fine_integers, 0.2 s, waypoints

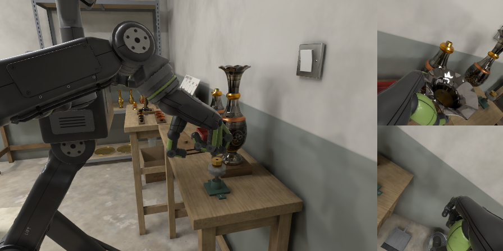R 284 -410 241, 0 0 -100, 99 -17 0, 26, tips 17 18 106, 16 76 108, 6 44 74, -10 40 66, -21 39 59. L 419 265 173, -14 -87 -48, -99 16 0, 35, tips 15 -21 124, 24 -71 125, 6 -71 125, -10 -42 56, -22 -41 51. Base. Camera 178 -793 429, 22 93 -30, 97 -23 -2
28448,-40981,24119,-23974,-20295,-64,2649,1653,1823,10623,1636,7571,10779,615,4373,7419,-960,3996,6565,-2110,3932,5922,41888,26547,17280,14166,-16631,8401,3469,1476,-2123,12411,2381,-7095,12524,620,-7088,12513,-1034,-4234,5625,-2182,-4146,5099,0,0,0

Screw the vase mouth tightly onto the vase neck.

28442,-40985,24099,-23963,-20286,-57,2631,1646,1808,10621,1639,7576,10776,618,4377,7352,-964,3988,6560,-2129,3934,5875,43674,26552,22522,14025,-16561,8378,1995,1596,-3913,12029,2279,-6219,12346,595,-6148,12241,-1064,-4260,5603,-2129,-4112,5117,8,-15,-1
